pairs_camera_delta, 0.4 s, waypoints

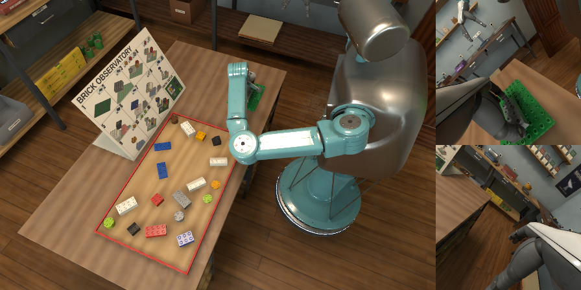R 352 -606 1224, -1 55 83, -83 -46 30, 96, tips 15 -12 123, 21 106 124, 4 106 125. L 126 -222 1158, 0 55 84, -40 77 -51, 40, tips 16 -8 125, 14 -81 125, 6 -45 63. Base. Camera 888, 1 -55 -83

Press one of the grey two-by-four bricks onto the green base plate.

R: position x=+0 y=+0 z=+0 | L: position x=+0 y=+3 z=+4 grip=-15 thumb thumb_x=+0 thumb_y=-20 thumb_z=-2 index index_x=+3 index_y=+19 index_z=-3 middle middle_x=+0 middle_y=+0 middle_z=+0
